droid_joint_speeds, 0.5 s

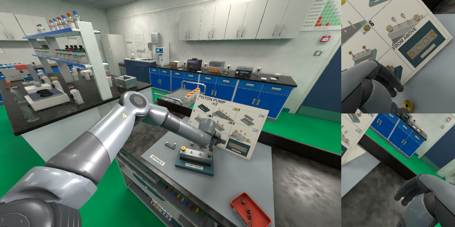R joints 37 125 -45 112 -77 41 -154, 489 -415 222, 0 1 -100, 97 -22 0, 56, tips 17 11 124, 27 83 125, 6 83 124, -16 83 121. L joints 96 36 -114 85 62 -31 74, 687 -2 57, 1 0 -100, -94 34 -1, 31, tips 16 -23 124, 26 -71 125, 6 -71 125, -13 -40 67. Torso joints 606. Base. Camera 133 36 584, 78 34 -52, 40 -92 0

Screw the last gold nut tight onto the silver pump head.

[0.00, 0.00, 0.00, 0.00, 0.00, 0.00, 0.00, 0.42, 0.000, 0.000, 0.000, 0.000, 0.000, 0.000, 0.000, 0.000, 0.000, 0.000, 0.000, 0.000, -0.07, -0.02, 0.00, -0.03, -0.11, 0.01, 0.06, 0.68, 0.000, 0.000, 0.000, 0.000, 0.000, 0.000, 0.000, 0.000, 0.000, 0.000, 0.000, 0.000, 0.000, 0.000, 0.000, 0.000]
